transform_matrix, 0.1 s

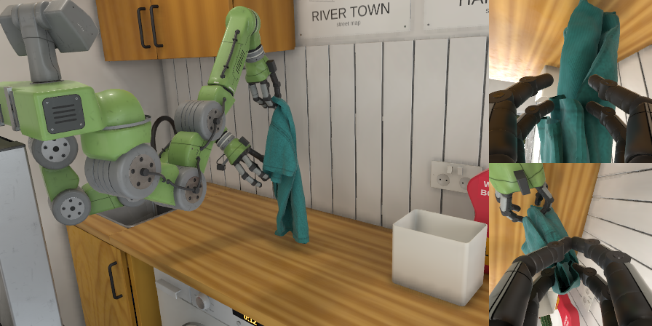R 636 -75 1382, 41 7 -91, 87 27 41, 0, tips 18 -3 147, 18 6 148, -18 5 147, -18 -11 148. L 611 -54 1154, 35 -63 -69, 88 48 0, 39, tips 18 28 146, 18 -28 146, -18 -28 146, -18 28 146. Base. Camera -300 -1005 1567, 64 72 -27, 74 -67 -8
right matrix: -0.279 0.868 0.411 0.636 0.959 0.274 0.072 -0.075 -0.050 0.414 -0.909 1.382; gripper: 0.000; thumb: 0.018 -0.003 0.147; index: 0.018 0.006 0.148; middle: -0.018 0.005 0.147; ring: -0.018 -0.011 0.148
left matrix: -0.331 0.878 0.347 0.611 0.608 0.479 -0.633 -0.054 -0.722 0.001 -0.692 1.154; gripper: 0.039; thumb: 0.018 0.028 0.146; index: 0.018 -0.028 0.146; middle: -0.018 -0.028 0.146; ring: -0.018 0.028 0.146
base: 0.000 0.000 0.000

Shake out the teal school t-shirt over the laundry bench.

right matrix: -0.278 0.868 0.411 0.636 0.959 0.274 0.071 -0.075 -0.051 0.414 -0.909 1.382; thumb: 0.018 0.023 0.131; index: 0.018 -0.031 0.122; middle: -0.018 -0.031 0.123; ring: -0.018 0.028 0.123
left matrix: -0.331 0.878 0.347 0.611 0.607 0.479 -0.633 -0.054 -0.722 0.001 -0.692 1.157; gripper: 0.031; thumb: 0.018 0.023 0.146; index: 0.018 -0.023 0.146; middle: -0.018 -0.023 0.146; ring: -0.018 0.025 0.146
